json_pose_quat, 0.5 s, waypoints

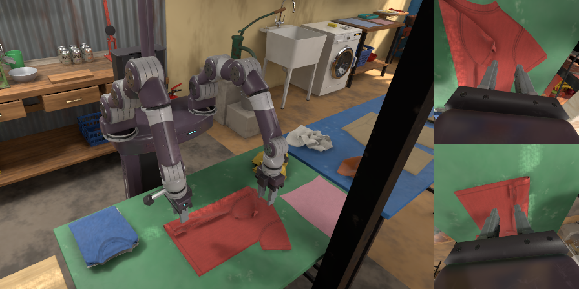R 425 -152 940, -9 18 -98, -100 0 9, 34. L 525 152 935, 1 0 -100, 100 0 1, 38. Base. Camera 1062 -542 1709, -65 53 -55, 61 79 6
{"right": {"position": [0.425, -0.152, 0.940], "rotation": [0.030, -0.700, 0.707, 0.095], "gripper": 0.034}, "left": {"position": [0.525, 0.152, 0.935], "rotation": [0.003, 0.708, 0.706, 0.001], "gripper": 0.038}, "base": [0.000, 0.000, 0.000]}

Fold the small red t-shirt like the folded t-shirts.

{"right": {"position": [0.430, -0.153, 0.938], "rotation": [0.029, -0.700, 0.707, 0.096]}, "left": {"position": [0.527, 0.152, 0.933], "rotation": [0.002, 0.708, 0.706, 0.000]}, "base": [0.076, 0.001, -0.005]}
